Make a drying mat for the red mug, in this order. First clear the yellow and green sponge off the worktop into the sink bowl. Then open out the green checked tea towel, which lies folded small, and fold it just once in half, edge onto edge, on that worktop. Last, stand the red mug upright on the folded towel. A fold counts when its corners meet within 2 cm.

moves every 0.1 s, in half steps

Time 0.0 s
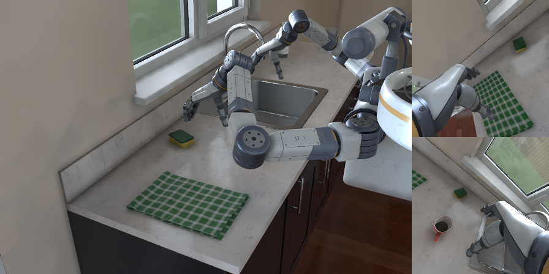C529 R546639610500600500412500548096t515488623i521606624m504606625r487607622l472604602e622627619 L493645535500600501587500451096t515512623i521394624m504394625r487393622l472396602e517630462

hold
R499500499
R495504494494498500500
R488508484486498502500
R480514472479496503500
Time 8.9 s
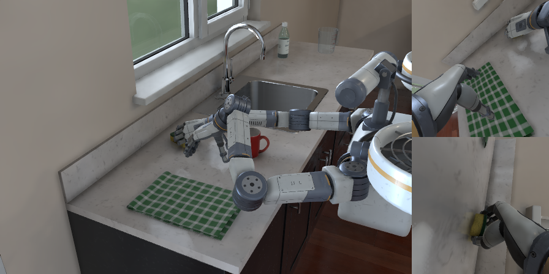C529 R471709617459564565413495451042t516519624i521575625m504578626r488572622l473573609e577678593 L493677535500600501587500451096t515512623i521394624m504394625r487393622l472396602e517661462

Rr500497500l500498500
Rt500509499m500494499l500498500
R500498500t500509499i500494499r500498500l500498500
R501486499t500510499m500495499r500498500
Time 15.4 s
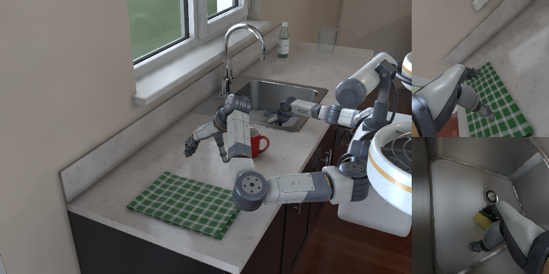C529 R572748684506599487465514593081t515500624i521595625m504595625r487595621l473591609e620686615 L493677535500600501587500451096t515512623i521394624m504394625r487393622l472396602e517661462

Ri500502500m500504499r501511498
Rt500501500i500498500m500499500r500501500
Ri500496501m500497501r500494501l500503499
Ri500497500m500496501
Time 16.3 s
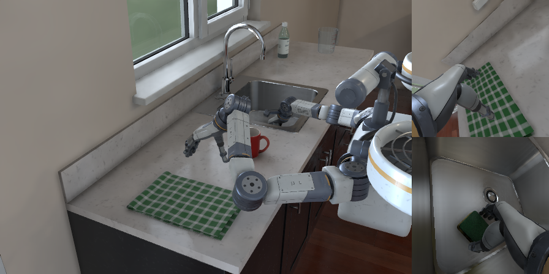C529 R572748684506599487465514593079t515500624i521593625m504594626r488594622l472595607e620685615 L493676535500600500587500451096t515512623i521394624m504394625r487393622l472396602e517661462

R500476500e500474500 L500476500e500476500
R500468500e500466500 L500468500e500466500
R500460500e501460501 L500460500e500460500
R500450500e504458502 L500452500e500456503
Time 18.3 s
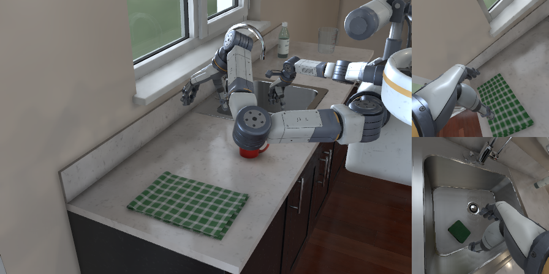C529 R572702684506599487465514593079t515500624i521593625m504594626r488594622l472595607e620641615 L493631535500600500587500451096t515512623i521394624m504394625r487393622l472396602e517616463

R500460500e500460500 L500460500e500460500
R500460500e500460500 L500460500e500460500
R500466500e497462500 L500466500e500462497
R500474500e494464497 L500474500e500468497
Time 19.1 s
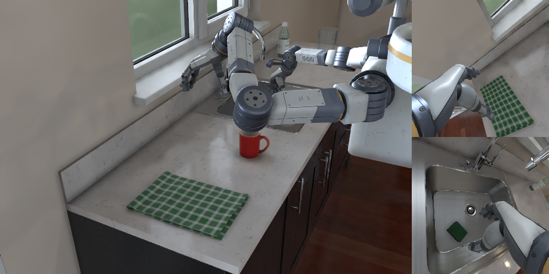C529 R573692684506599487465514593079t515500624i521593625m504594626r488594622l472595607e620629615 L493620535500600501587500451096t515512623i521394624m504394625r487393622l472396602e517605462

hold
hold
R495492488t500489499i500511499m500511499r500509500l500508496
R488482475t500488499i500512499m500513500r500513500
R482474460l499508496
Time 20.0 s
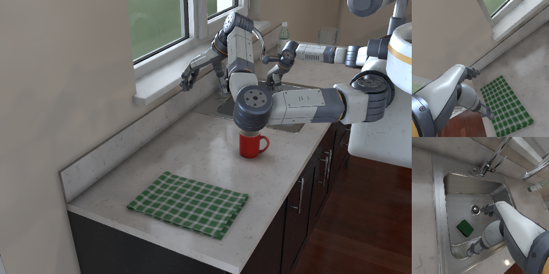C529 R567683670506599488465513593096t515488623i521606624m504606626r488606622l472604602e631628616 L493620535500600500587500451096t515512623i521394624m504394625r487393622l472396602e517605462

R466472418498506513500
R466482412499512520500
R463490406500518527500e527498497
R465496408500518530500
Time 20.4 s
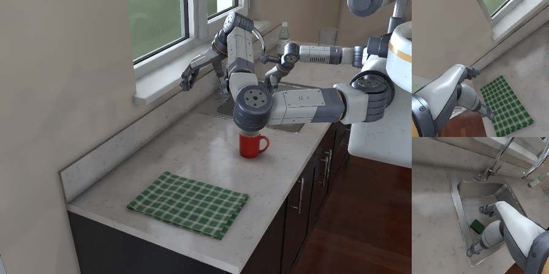C529 R559678651493599488471509595096t515488623i521606624m504606626r488606622l472604602e637628616 L493620535500600500587500451096t515512623i521394624m504394625r487393622l472396602e517604462

R466498406500518530500
R463500403500520530500
R463502406500518530500
R463502406499518531500
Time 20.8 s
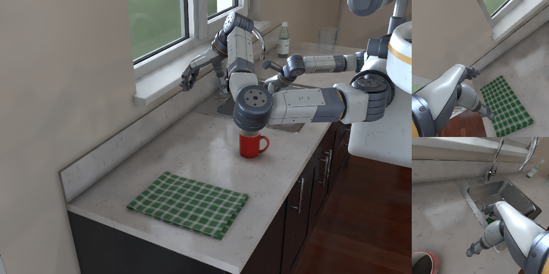C529 R549678628467594493485502599096t515488623i521606624m504606626r488606622l472604602e638633613 L493620535500600500587500451096t515512623i521394624m504394625r487393622l472396602e517604462

R465502405499520531500
R465502408499520528500
R465504408500518527500e456558467
R468504418500516524500e458550466
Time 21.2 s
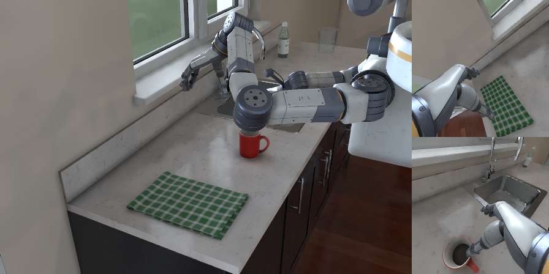C529 R541678608446584499499500600096t515488623i521606624m504606626r488607622l472605602e631645607 L493620535500600500587500451096t515512623i521394624m504394625r487393622l472396602e517604462

R472500431500514521500
R481502450501510516500
R489502470501506510500
R494502484500502506500
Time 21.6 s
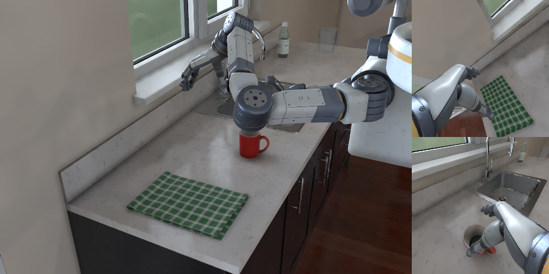C529 R536678596436577505508500600096t515488623i521606624m504606626r488607622l472605602e624653600 L493620535500600501587500451096t515512623i521394624m504394625r487393622l472396602e517604462

hold
hold
hold
hold
R494510500
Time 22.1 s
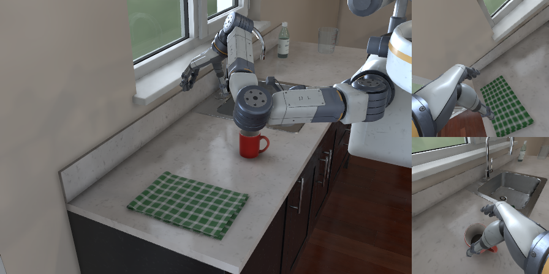C529 R536678596436576505508500600096t515488623i521606624m504606626r488607622l472605602e624653600 L493620535500600501587500451096t515512623i521394624m504394625r487393622l472396602e517604462

R487522498
R482534495
R480542493501500499500
R486544497
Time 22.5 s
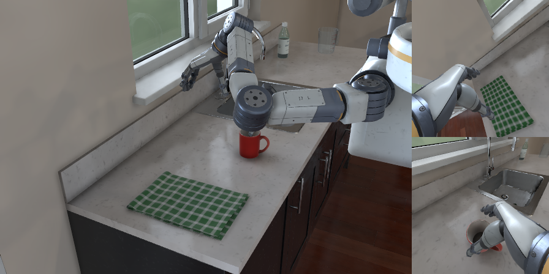C529 R532685595436577505508500600096t515488623i521606624m504606626r488607622l472605602e622656597 L493620535500600500587500451096t515512623i521394624m504394625r487393622l472396602e517604462

R493544498e499506493
R499544499
R500542500
R501536499
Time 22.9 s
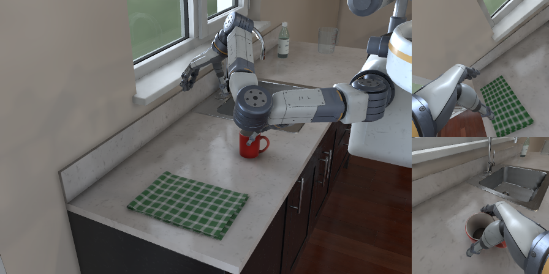C529 R531694595436577505508500600096t515488623i521606624m504606626r488607622l472605602e622658595 L493620535500600501587500451096t515512623i521394624m504394625r487393622l472396602e517604462

R501526501
R500514500
hold
hold
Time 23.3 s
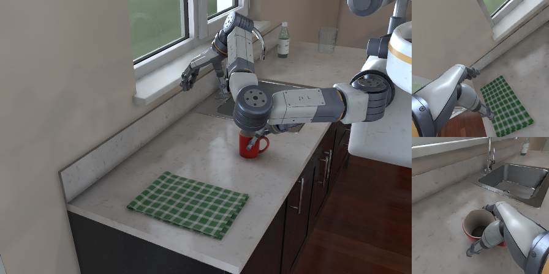C529 R531698595436577505508499600096t515488623i521607624m504606626r488607622l472605602e622658594 L493620535500600501587500451096t515512623i521394624m504394625r487393622l472396602e517604462

Rt500505501m500494499r500494500l501496502
Rt500511501m500488499r500488500l501491505
Rt500515501m500488500r500488500
Rt500513500m500487500r500488500l500494503
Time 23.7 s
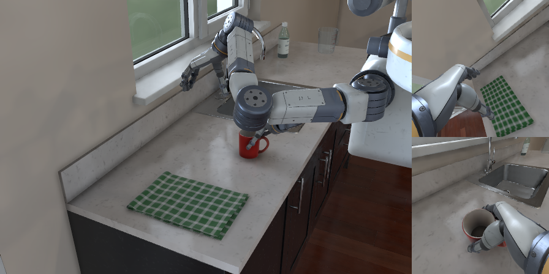C529 R531698595436577505508500600088t515499624i521607624m504596625r488596622l472597606e622658594 L493620535500600501587500451096t515512623i521394624m504394625r487393622l472396602e517604462

Rt500512500m500487500r500488500l500492503
Rt500499500m500492500r500488500l500491502
Rt500513500i499492502m500498500r500505500l500501500
Rt501529498i499486504m500496500r500509500
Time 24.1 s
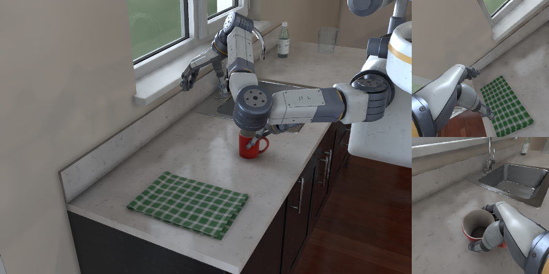C529 R531698595436577505508499600082t515500624i521604625m504590625r488586622l472589609e622658594 L493620535500600501587500451096t515512623i521394624m504394625r487393622l472396602e517604462

Rt502541495i499482504m500494500
Rt502536495m500489499r500501500
Rt502538494i500483503m500487499r500496500l500499500
Ri500485503
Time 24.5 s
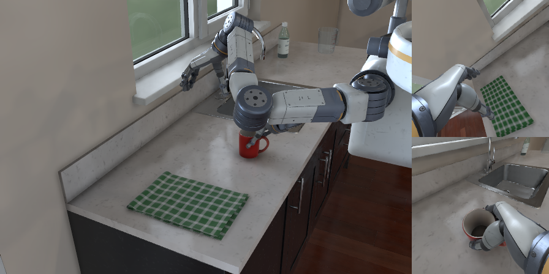C529 R531698595436577505508500600075t515505625i521599626m504592625r488593622l473593608e622658594 L493620535500600501587500451096t515512623i521394624m504394625r487393622l472396602e517604462

Rr500496500
Rr500496500
Rr500499500
R500500500r500503500
R500486500
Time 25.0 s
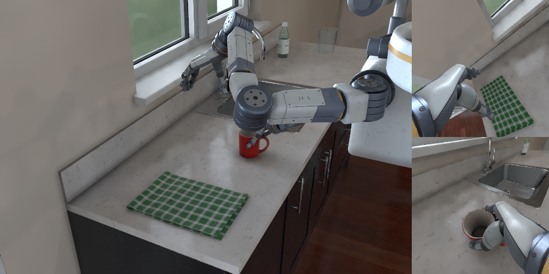C529 R531698595436577505508500600077t515504625i521601626m504591625r488589622l473589609e623658594 L493620535500600501587500451096t515512623i521394624m504394625r487393622l472396602e517604462

R499468501r500501500
R496446504t504539494r500496500
R491436505e485482519
R472446520t505539494r500499500
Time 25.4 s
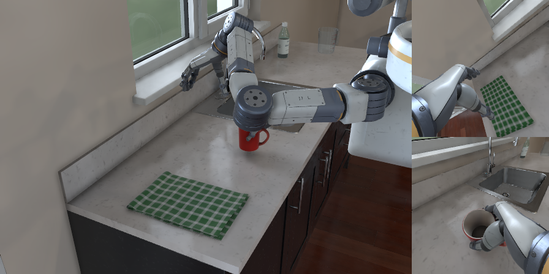C529 R531690595436577505508500600077t513504624i521600626m503591625r488589622l473589609e621656596 L493620535500600500587500451096t515512623i521394624m504394625r487393622l472396602e517604462

R450462535i499485503r500503500
R433480545
R424494550r500501500
R420500554m501489499r500496500e439480496
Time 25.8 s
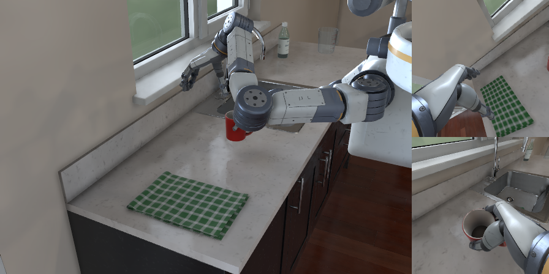C529 R519683603436577505508500600077t514504624i521600626m503591625r488591622l473589609e611653596 L493620535500600500587500451096t515512623i521394624m504394625r487393622l472396602e517604462

R418500556e435474494
R418500556i499485503r500499500l499504499
R421502553r500503500
R431508546500500500500
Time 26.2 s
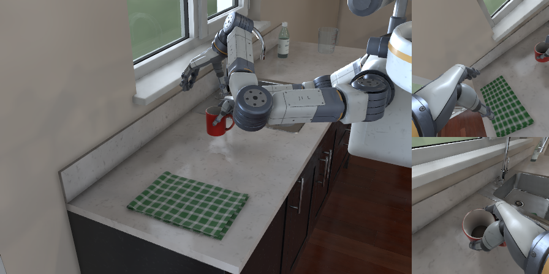C529 R499684617436577505508500600077t514504624i520600626m504591625r488589622l473591608e596648593 L493620535500600500587500451096t515512623i521394624m504394625r487393622l472396602e517604462

R446518536
R466532523t505539494r500496500
R485542511
R497542503
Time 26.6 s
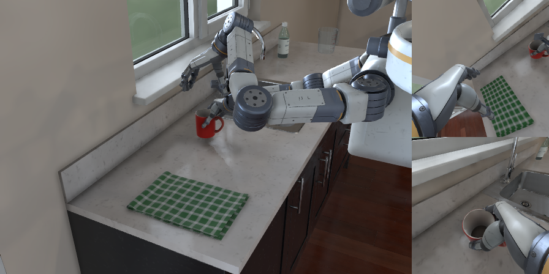C529 R490690622436577505507500600077t515504625i520600626m504591625r488588622l472592608e587644588 L493620535500600500587500451096t515512623i521394624m504394625r487393622l472396602e517604462

R500534500r500504500
R501520499
hold
Rt503539494r500496500
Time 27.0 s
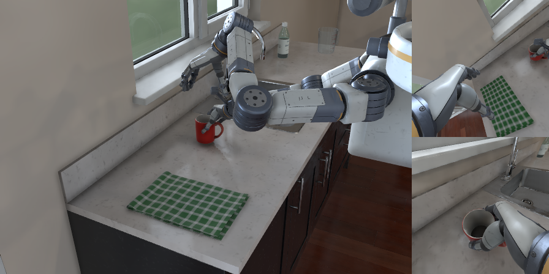C529 R490695622436577505507500600077t515504625i520600626m504591625r488592622l472592608e585645585 L493620535500600500587500451096t515512623i521394624m504394625r487393622l472396602e517604462

R501498501
hold
R501502501i500486503m500489499r500503500
R501508501
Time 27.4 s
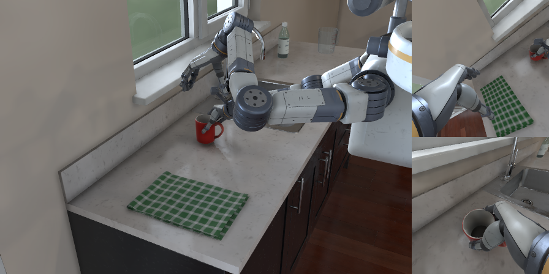C529 R490696623436577505508500600077t515504625i520601626m504591625r488588622l472592608e585645585 L493620535500600500587500451096t515512623i521394624m504394625r487393622l472396602e517604462

R500510500
R500510500r500497500
R500508500
R501498499
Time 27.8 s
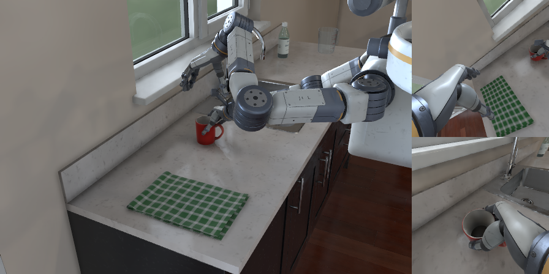C529 R491697623436577505508499600077t516504625i521601626m504591625r488588622l472592608e585645584 L493620535500600501587500451096t515512623i521394624m504394625r487393622l472396602e517604462

Rr500503500
hold
hold
Rt503539494r500497500
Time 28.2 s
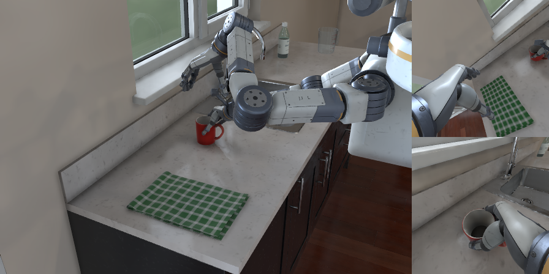C529 R491697623436577505508500600077t515504625i521601626m504591625r488591622l472592608e585645585 L493620535500600500587500451096t515512623i521394624m504394625r487393622l472396602e517604462

hold
R499500499t501526498i500491502m500493500r500498500
Rt500506500i500498500m500498500r500502500
Rt500499500i500501500m500502500r500504500l500501499
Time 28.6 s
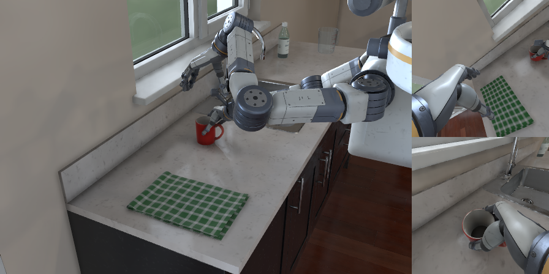C529 R490697623436577505508500600078t515503624i521601626m504591625r488588622l472592608e585645584 L493620535500600501587500451096t515512623i521394624m504394625r487393622l472396602e517604462

Rt501498500m500504500r500506500l500503499
Rt501494500i500502499m500510500r500509500l500508497
Rt501485498i500503499m500514500r500514500l500510495
Rt501485497i500505499l500508496
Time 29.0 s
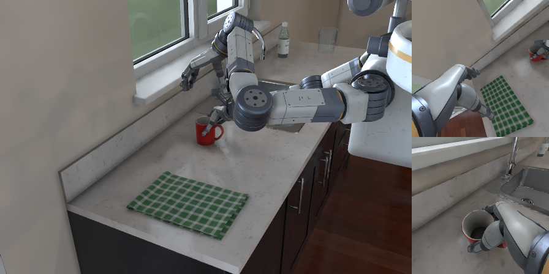C529 R490697623436577505508500600093t515493624i521601626m504600626r487600622l473597606e585645584 L493620535500600501587500451096t515512623i521394624m504394625r487393622l472396602e517604462

Rt501489497i501507498r500507499l499507496
Rt500498499i500504499
Rt499503501i500501500
Rt499504502
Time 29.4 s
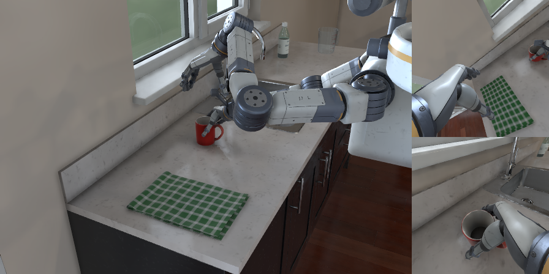C529 R490697622436577505508500600096t515484622i521607624m504606625r487607621l473601604e585645584 L493620535500600501587500451096t515512623i521394624m504394625r487393622l472396602e517604462

hold
Rt500502501
hold
hold
Rt501501500
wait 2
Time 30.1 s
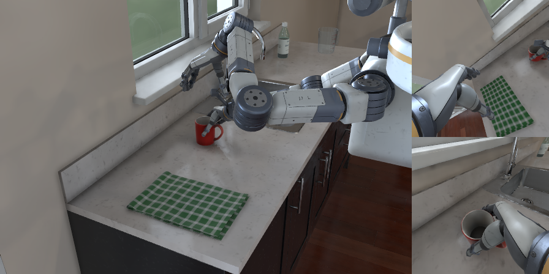C529 R490697622436577505508499600096t515488623i521606624m504606625r487607621l473601604e585645584 L493620535500600501587500451096t515512623i521394624m504394625r487393622l472396602e517604462

Rt500499500
hold
Lt500499500i500501500m500501500r500501500l500501500
R500490500 L503510500t500489501i500512501m500512500r500512500l500509505
R501474501 L509524498i500513501l500508504
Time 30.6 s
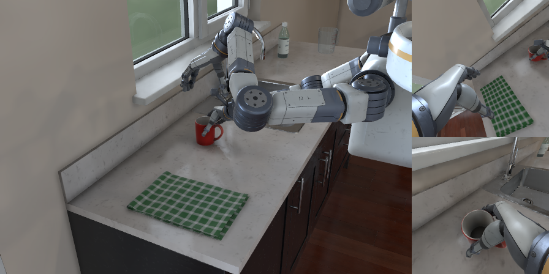C529 R490696622436577505508500600096t515487623i521606624m504606625r487607621l473601604e585645585 L493621535500600501587500451096t515509624i521398625m504397625r488397622l472398603e517605462

R504454502t500501500 L514546495t500485501i500513501m500512500r500512500
R507434502 L519568494t500487500i500512500m500512500r500512500l501511503
R510426499 L524584491500498500500t500487500i500511500m500512500r500512500l500513502
R517424495 L529596490t500488500i500510500m500512500r500512500l500513501
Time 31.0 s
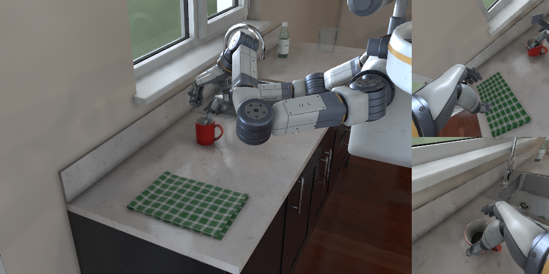C529 R492685623436577505508500600096t515488623i521606624m504606625r487607621l473601604e589644590 L496632534500600501587500451066t515493624i521414626m504412625r488411622l473411609e518612457

R538440479e539502534 L529600490t500489500i500511500m500512500r500512500
R564458460t500502501i500499501m500499500r500498500l499501500 L532604490500498500500t500490500i500510500m500511500r500511500l500507499
R574478454502490496500t500517501i500488501m500488500r500487500l500489505 L532606490t500497499i500503499m500501499r500506500l500504500
R569490456506478489500t500517501l500490505 L530602489t501483497i500509498m500505499r500504500l500504500e517536480
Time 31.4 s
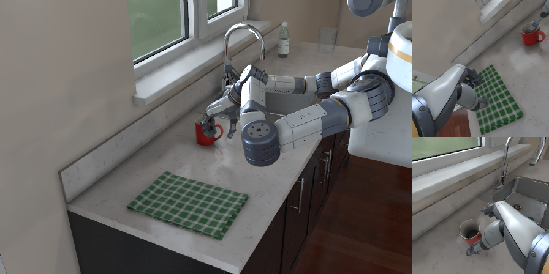C529 R504673615437578504505499600095t515492624i521602625m504603625r487602622l472599605e601647597 L504658532500600501588501453039t515480624i521427625m504426625r488427622l473425609e522622452

R560500459511468482500i500488500m500488500r500488500l500491504 L530604489499498499500t500498500i500503500m500502500
R554506461512460478500t500511500i500489500m500488500r500488500l500488501 L530604489t501486497i500509498m500506499r500501500l500501500
R551510461512456475500t500514500i500488500m500488500r500487500l500488500 L529596490t499505501i500498500m500499500
R551510461514456474500t500514500i500488500m500488500r500488500l500489500e545476532 L526586493t499505501i500497501m500500501
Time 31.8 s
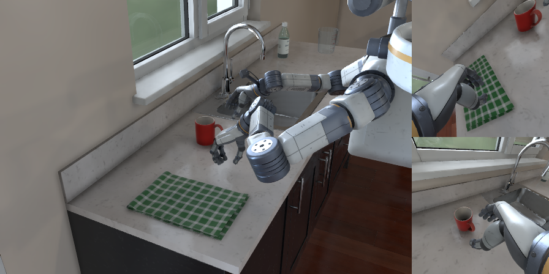C529 R517674606450587496477491597059t515511624i521585626m504586625r487585621l473582609e613646604 L510680530500600500588500453023t516470622i521434624m504429624r488428622l473426609e526631449

R551508461512456475500t500511500i500488500m500488500r500488500l500496500 L519566494t499508502m500499501
R550508463512456475500t500499500i500499500m500499500r500495500l500499500 L513546494
R550510460512456475500t500509498i500495499m500497499r500495500l500498500 L509524498
R550510460512458475500t500502500i500495500m500495500r500496500l500496500 L503508500500498500500
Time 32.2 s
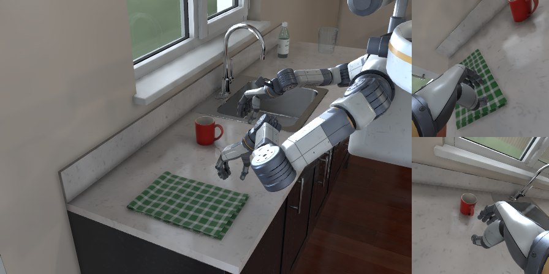C529 R530676598470595492444489582043t515520624i521577625m504578625r487575622l473577609e621641609 L513691529500600500589500454034t515477624i521429626m504428625r488428622l473426609e528636448

R551510461512458475500t501511498i500492499m500495499
R550508463514458477500t502523493i500486497m500492498
R547508463514458477500t500504500i500498500m500498500
R540508466511464479500t500509498i500495499m500496500
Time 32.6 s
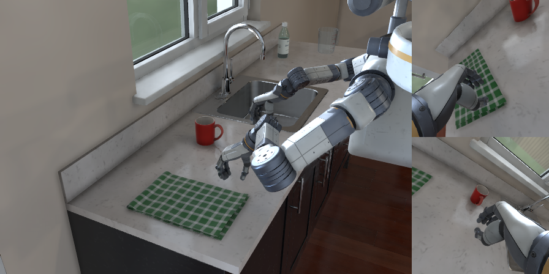C529 R542679589490599496420494559015t517538620i521565623m504570624r488572621l472574609e626637612 L513691529500600500589500454034t515477624i521429626m504428625r488428622l473426609e528636448

R531508475506472483500t498484504i500507502m500501501
R522504483505482487500i500505501
R513502491505490493500m500502501
Rt500495501
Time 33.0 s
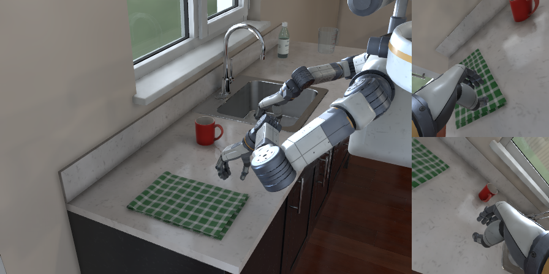C529 R547680585500600500411500546032t515524624i521571625m504571625r488571621l472574609e627636613 L513691529500600500589500454034t515477624i521429626m504428625r488428622l473426609e528636448

hold
hold
L499514501t500501500i500499500l500499500
L496528504
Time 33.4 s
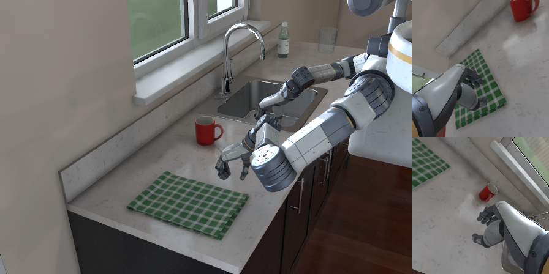C529 R548680585500600500411500546035t515522625i521571625m504572625r488571621l472574609e627635613 L513692529500600500589500454034t515477624i521429626m504428625r488428622l473426609e528636449

L494544508
L494550508499500501500e504516516
L497548506
L498542504
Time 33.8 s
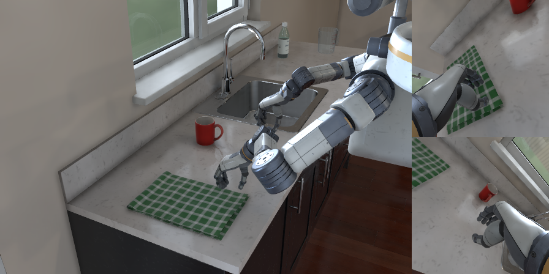C529 R547680585500600500411500546035t515522625i521571625m504572625r488571621l472574609e627635613 L512702530500600499589500454035t515478624i521428626m504428625r488428622l473426609e529640451

L501534501
L500526500
L501516499
hold
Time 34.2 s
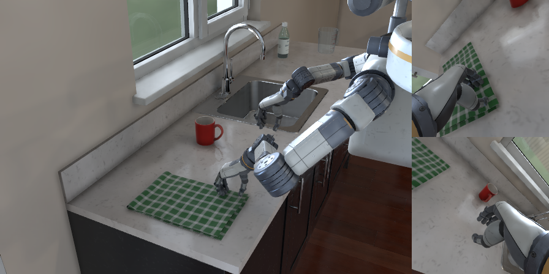C529 R547680585500600500411500546035t515522625i521571625m504572625r488571621l472574609e627635613 L512708531500600500589500454035t515478624i521428626m504428625r488428622l473426609e531642452

hold
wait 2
L500504500
L500506500
L500506500
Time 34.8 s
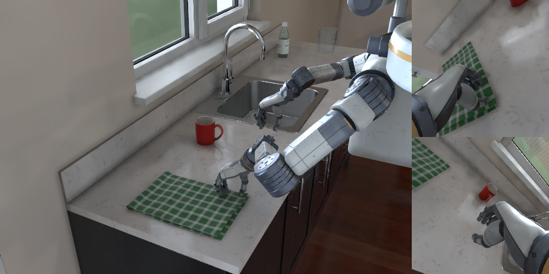C529 R547680585500600500411500546035t515522625i521571625m504572625r488571621l472574609e627635613 L512709530500600500589500454035t515478624i521428626m504428625r488428622l473426609e531643452

L500506500
L500506500t501500500
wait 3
Lm500499500
Lt501495500i500506500m500505500r500505500l500504500
hold
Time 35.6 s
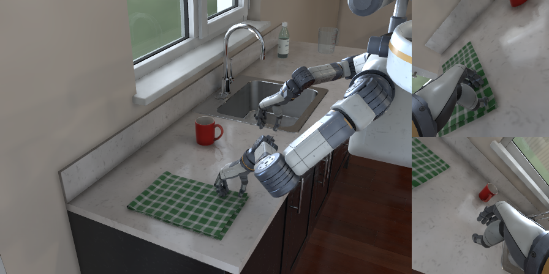C529 R547680585500600500411500546035t515522625i521571625m504572625r488571621l472574609e627636613 L512709531500600500589500454032t515477624i521431626m504431625r488431622l473427609e531643452

Li500506500m500505500r500505500l500504500
Lt500495500i500506500m500505500r500505500l500505500
Lt500495500i500506500m500505500r500505500l500505500
Lt500495500i500507500m500505500r500505500l500505500
